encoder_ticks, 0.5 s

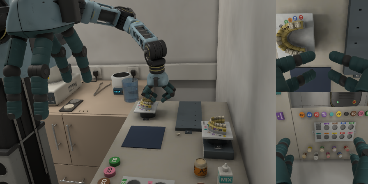R joints 20 107 -2 124 -66 96 122, 341 -359 375, 0 0 -100, 0 100 0, 112, tips 19 -66 131, 19 66 131, -19 66 131, -19 -66 131. L joints 63 64 -91 116 -117 78 57, 383 267 82, 0 10 -99, 100 -1 0, 19, tips 19 18 109, 19 -18 109, -19 -18 109, -19 18 109. Torso joints 832. Base. Camera 541 -655 489, -24 90 -36, 97 23 -8
2271,3264,2029,3462,1294,3138,3441,112,19,-66,131,19,66,131,-19,66,131,-19,-66,131,2763,2773,1009,3373,722,2932,2695,19,19,18,109,19,-18,109,-19,-18,109,-19,18,109,832,0,0,2048

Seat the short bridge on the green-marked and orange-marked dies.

2271,3264,2029,3462,1294,3138,3441,112,19,-66,131,19,66,131,-19,66,131,-19,-66,131,2782,2729,999,3337,719,2908,2412,19,19,18,109,19,-17,109,-19,-17,109,-19,17,110,832,0,0,2048
